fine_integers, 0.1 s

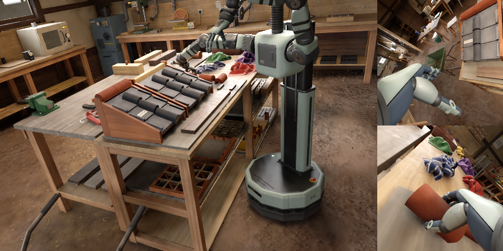R 250 -750 845, 4 -15 -99, -98 -22 0, 49, tips 14 9 105, 18 70 105, 4 71 105, -11 71 102. L 519 117 1232, 0 0 -100, -100 0 0, 81, tips 13 10 103, 18 -89 104, 3 -89 105, -11 -90 102. Base. Camera 1217 1229 1516, -37 -82 -44, -87 47 -14
24970,-74959,84491,23726,-18980,1922,4919,1409,878,10479,1811,7049,10549,374,7064,10548,-1075,7055,10186,51894,11700,123207,-22209,22215,53,8060,1261,1028,10332,1774,-8898,10427,337,-8947,10526,-1056,-9014,10208,0,0,0

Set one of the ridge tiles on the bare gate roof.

24954,-74917,87863,23704,-18974,1941,3425,1679,5138,9047,1744,4483,10042,410,5617,10246,-1060,6443,10120,51829,11840,123232,-22207,22212,33,8060,1259,1027,10332,1776,-8898,10428,337,-8947,10526,-1057,-9014,10208,2,2,-3
